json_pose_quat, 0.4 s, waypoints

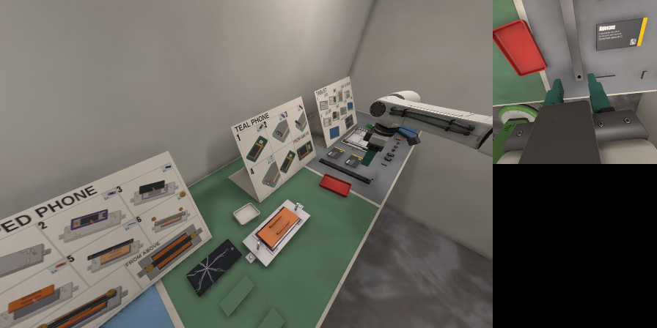R 556 -585 106, 0 0 -100, 7 -100 0, 44. Base. Head -44 40. Camera 503 136 538, 55 -53 -65, -69 -72 0
{"arm": {"position": [0.556, -0.585, 0.106], "rotation": [0.001, 0.999, 0.035, -0.001], "gripper": 0.044}, "base": [0.000, 0.000, 0.000], "head": [-0.763, 0.705]}

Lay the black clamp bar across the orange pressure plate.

{"arm": {"position": [0.566, -0.592, 0.014], "rotation": [0.001, 1.000, 0.031, -0.001]}}
